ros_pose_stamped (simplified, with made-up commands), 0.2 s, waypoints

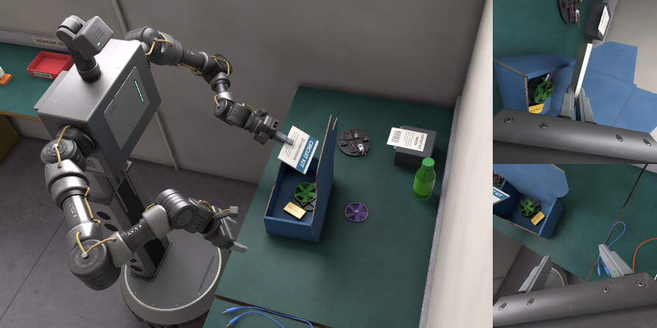R 567 -250 314, 37 32 -87, 63 -77 -1, 84. L 571 235 180, 88 -2 -47, 47 -1 88, 6. Base. Camera 1026 -950 1664, -30 55 -78, 94 33 -13
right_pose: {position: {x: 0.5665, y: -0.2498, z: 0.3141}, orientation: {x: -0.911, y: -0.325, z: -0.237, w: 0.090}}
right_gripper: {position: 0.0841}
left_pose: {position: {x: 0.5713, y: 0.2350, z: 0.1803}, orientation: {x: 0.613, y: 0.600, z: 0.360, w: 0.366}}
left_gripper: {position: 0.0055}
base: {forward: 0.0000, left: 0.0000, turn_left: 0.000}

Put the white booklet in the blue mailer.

right_pose: {position: {x: 0.5667, y: -0.2498, z: 0.3140}, orientation: {x: -0.911, y: -0.325, z: -0.237, w: 0.091}}
left_pose: {position: {x: 0.5943, y: 0.1785, z: 0.1728}, orientation: {x: 0.633, y: 0.604, z: 0.334, w: 0.350}}
left_gripper: {position: 0.0000}
base: {forward: -0.0001, left: 0.0000, turn_left: 0.000}
